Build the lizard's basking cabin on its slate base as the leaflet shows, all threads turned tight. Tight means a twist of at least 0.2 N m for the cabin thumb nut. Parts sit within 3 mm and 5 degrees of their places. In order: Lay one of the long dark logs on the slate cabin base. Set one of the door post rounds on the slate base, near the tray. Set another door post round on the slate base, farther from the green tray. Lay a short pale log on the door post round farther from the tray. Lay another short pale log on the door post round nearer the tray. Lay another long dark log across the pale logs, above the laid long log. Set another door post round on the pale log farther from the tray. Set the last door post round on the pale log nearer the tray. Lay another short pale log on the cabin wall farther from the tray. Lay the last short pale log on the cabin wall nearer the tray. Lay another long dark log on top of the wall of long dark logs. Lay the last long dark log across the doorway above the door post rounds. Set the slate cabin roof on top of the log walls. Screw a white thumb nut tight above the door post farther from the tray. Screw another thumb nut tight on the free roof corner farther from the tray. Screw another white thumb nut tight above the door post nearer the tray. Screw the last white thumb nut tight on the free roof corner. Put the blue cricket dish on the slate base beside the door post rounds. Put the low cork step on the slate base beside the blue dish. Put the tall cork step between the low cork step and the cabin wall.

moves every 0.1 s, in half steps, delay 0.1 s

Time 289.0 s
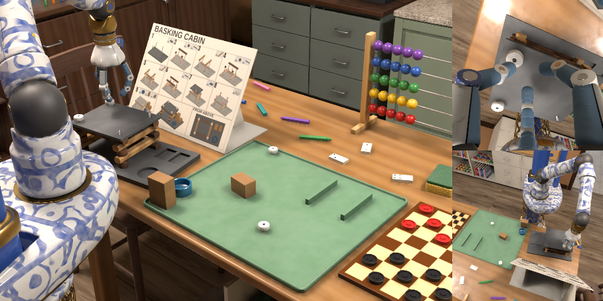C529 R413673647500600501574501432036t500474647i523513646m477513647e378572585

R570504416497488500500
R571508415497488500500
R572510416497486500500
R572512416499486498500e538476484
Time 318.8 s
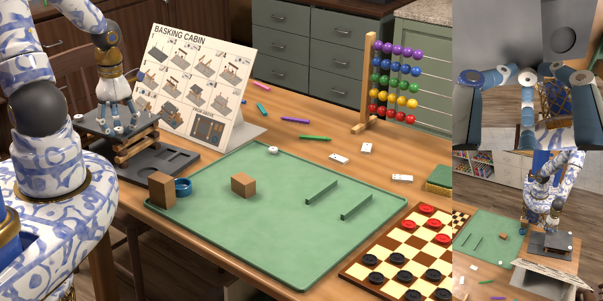C529 R421680608500600500540500408032t500477647i521512647m479512647e381558569

R500500500501384502500e534486489
R500498500501384502500i499499500
R500498500500384500500
R502498499500384500500
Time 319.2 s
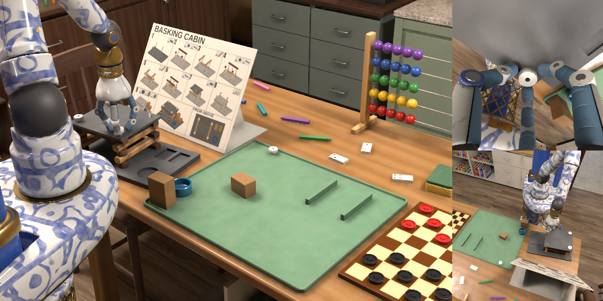C529 R421680608500600500595500470031t500477647i521512647m480512646e389555567

R500500500500386500500
R500500500500386500500
R500500500500384500500
R500500500500384500500
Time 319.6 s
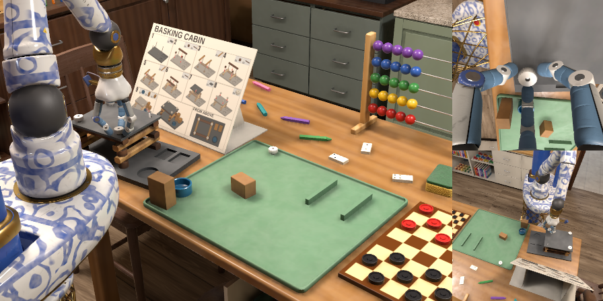C529 R421680608501600500580499559031t500477647i520511646m479512646e398552564

R500500500498384501500
R500498500498384501500
R500498500500382500500
R500500500500384500500
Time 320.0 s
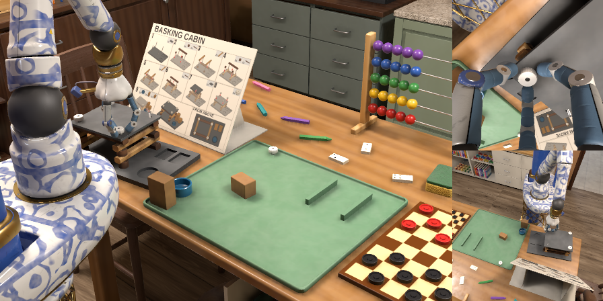C529 R421680608500600500519500598031t500477647i520511646m479512646e402552563

R500500500500384500500
R500500500500384500500
R500500500500384500500e518500497
R500500500500384500500
